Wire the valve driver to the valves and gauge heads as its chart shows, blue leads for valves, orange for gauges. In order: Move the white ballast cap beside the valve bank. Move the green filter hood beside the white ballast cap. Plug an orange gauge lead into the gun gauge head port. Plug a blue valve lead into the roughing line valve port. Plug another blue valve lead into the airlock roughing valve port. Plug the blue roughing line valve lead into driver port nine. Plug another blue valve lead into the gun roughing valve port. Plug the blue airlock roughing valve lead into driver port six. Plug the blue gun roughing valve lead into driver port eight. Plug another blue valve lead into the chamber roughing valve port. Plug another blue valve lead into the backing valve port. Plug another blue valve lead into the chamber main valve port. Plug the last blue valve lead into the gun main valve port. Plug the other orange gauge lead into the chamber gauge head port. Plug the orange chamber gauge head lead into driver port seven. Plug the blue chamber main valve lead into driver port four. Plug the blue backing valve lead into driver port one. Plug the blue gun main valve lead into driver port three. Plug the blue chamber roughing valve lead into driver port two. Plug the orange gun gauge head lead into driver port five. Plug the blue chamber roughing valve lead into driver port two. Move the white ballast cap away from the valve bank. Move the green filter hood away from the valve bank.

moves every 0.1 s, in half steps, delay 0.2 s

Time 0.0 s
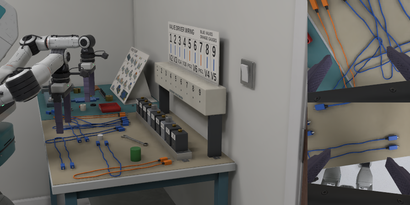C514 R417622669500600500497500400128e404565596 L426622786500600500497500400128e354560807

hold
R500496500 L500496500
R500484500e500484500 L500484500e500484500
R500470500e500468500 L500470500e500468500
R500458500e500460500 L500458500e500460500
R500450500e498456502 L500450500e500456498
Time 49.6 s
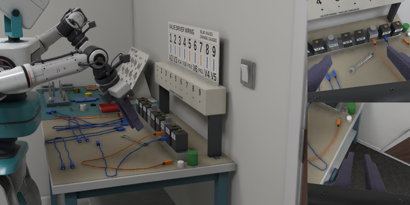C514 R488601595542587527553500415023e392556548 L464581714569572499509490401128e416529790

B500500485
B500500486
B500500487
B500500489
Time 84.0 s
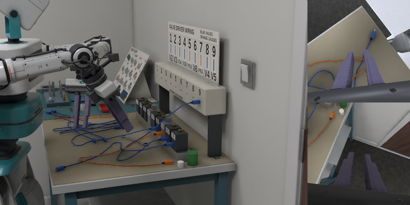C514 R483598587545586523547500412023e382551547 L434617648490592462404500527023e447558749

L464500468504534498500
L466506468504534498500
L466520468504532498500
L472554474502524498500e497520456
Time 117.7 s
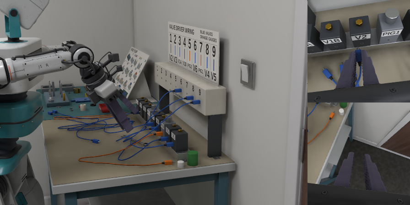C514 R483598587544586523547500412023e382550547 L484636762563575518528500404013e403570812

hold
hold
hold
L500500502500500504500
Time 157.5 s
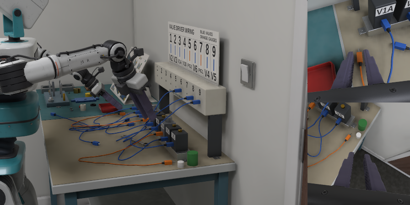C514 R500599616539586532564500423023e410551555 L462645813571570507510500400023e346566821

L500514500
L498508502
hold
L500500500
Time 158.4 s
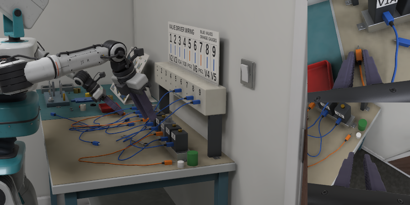C514 R500598616539586532564500423023e410551555 L462648814572570507510500400013e348567821

hold
L498476498
L496448498
L492420499500498500500
L492400497500496500500
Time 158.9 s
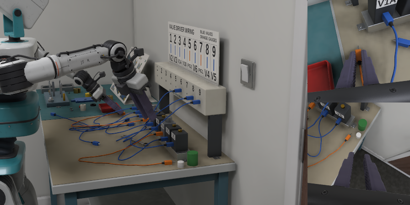C514 R500599616539586532564500423023e410551555 L462644813571570507510500401013e346565821

L492394497
L493396492500498502500
L504406474
L519420451500496500500
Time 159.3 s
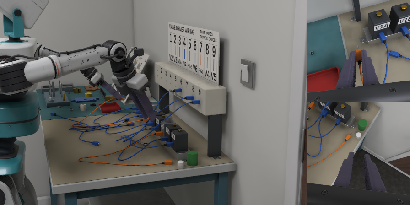C514 R500598616539586532564500423023e410551555 L460622813571570509512500401013e339561819

L535446430500496500500
L546470415500496502500
L550482406500496502500
L550484404500496500500e612516501
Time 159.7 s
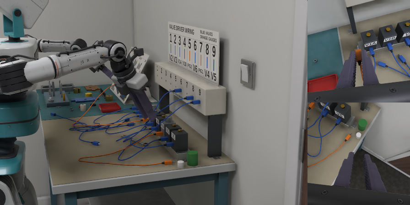C514 R500598616539586532564500423023e410551555 L466607797570571511515500401013e351564821

L550484406e614508490
L548484407498498500500
L548484407498496500500
L550482406500496500500
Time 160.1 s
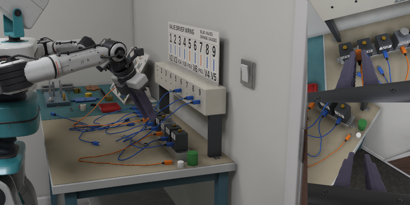C514 R500599616539586532564500423023e410551555 L477603776569571512518500402013e376567819

L550484406
L548486405500498500500
L548484405500496500500
L548482407500496500500e591484424
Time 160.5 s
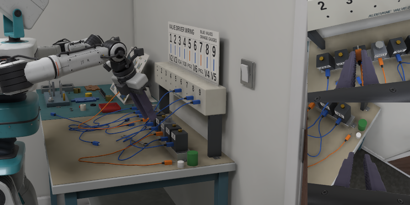C514 R500598616539586532564500423023e410551555 L486600758568572514520500402013e402568807

L548484407e581478418
L548484407500498500500
L548484407498496500500
L548482405
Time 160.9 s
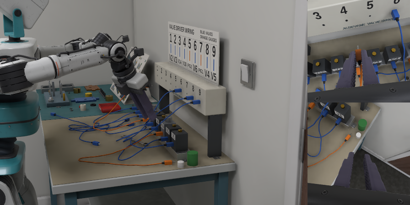C514 R500599616539586532564500423023e410551555 L497597736567572516523500403013e420564788

L548482405500498498500
L550484406500498498500e539480399
L558492414500498500500e531480396
L567502427e520488404
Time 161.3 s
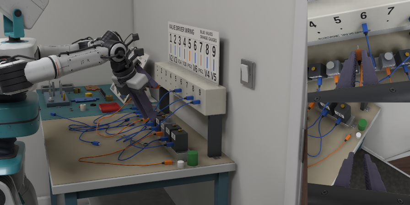C514 R500598616539586532564500423023e410551555 L507593715566573518526500404013e431560765

L571518455498500498500e511500427
L567526484
L548524499
L528516502
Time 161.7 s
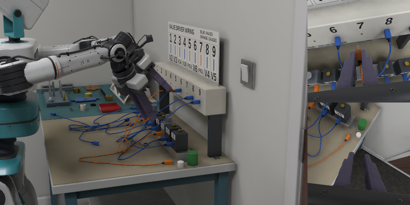C514 R500598615539586532564500423023e410551555 L521595701565573520528501404013e434559747

L514508503
hold
hold
hold
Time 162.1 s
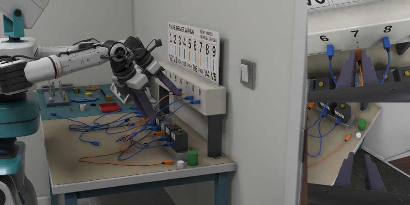C514 R500598616539586532564500423023e410551555 L527598701566573519527500404013e434560745

hold
L504500500502500494500
L506500502503498490500
L508500501503498492500
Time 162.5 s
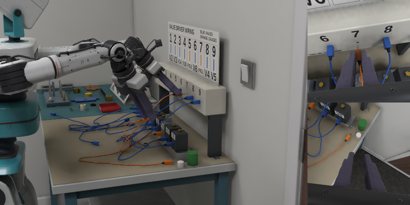C514 R500598616539586532564500423023e410551555 L527598701568571519527500404013e434561746

L510500501
L510500503
L510500503
L510500503
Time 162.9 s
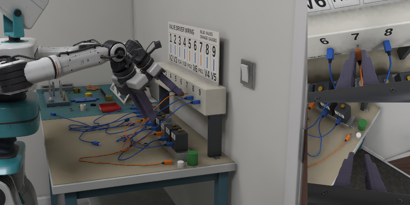C514 R500599616539586532564500423023e410551555 L529598702570569521528500404013e434561745

L512498505
L516498505
L516500505
L516500505
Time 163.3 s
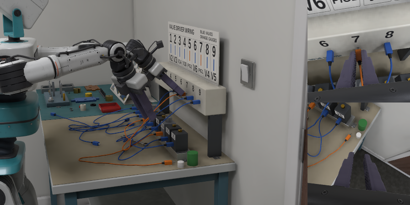C514 R499598616539586532564500423023e410551555 L531598702569569521528500404013e434561744

L518500507
L518500507
hold
hold
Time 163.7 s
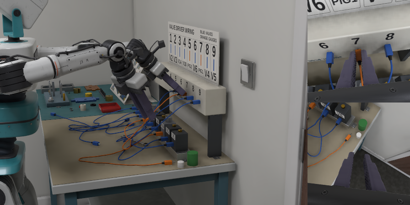C514 R499598616539586532564500423023e410551555 L532598703569570521528500404013e434561742

hold
L504500502
L500500500500500498510
L498500500500500498507
hold
